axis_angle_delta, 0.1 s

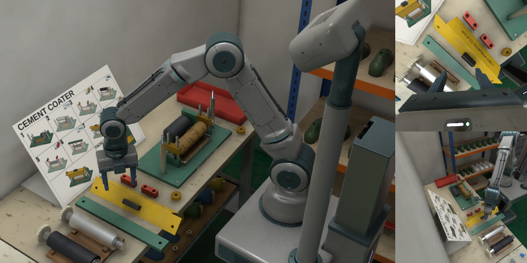R 480 261 132, 0 1 -100, -61 -79 -1, 68. Base. Camera -352 1030 1208, 46 -64 -62, -81 -59 1

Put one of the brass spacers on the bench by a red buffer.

position: 0.1 -5.4 1.1; rotation: -0.03 0.04 -1.00 10.0
base: 0.0 0.0 0.0
